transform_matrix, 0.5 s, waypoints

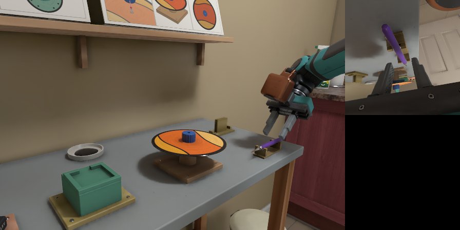R 472 -10 56, -15 69 -71, -98 -21 0, 36. Camera 38 544 265, 86 -45 -25, -46 -89 2
matrix: 0.148 -0.977 -0.151 0.472 -0.691 -0.211 0.692 -0.010 -0.708 0.002 -0.706 0.056; gripper: 0.036

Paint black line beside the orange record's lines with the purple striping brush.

matrix: 0.152 -0.976 -0.155 0.470 -0.690 -0.217 0.690 -0.002 -0.708 0.003 -0.707 0.049
